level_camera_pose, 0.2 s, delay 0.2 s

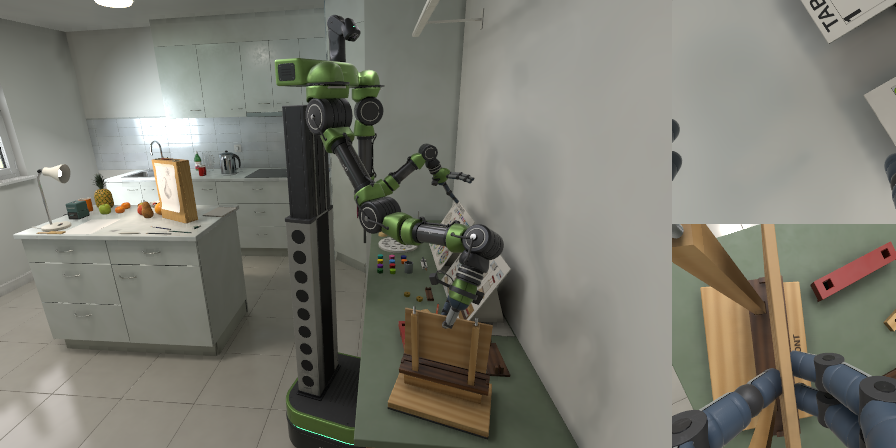R 271 557 837, -18 93 32, 42 -23 88, 0, tips 0 -8 145, 12 9 146, -12 9 146. L 562 404 1642, 73 51 -46, -18 79 59, 126, tips 0 75 145, 12 -74 147, -12 -74 147. Base. Camera 1618, -1 32 95, 100 3 0
R568639459482593532542477588000t500500500i500500500m500500500 L641601661573551454482579559126t500500500i500500500m500500500 B500500500

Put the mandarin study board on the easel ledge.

R566643455482593533543478588000t500524486i500474485m500475485
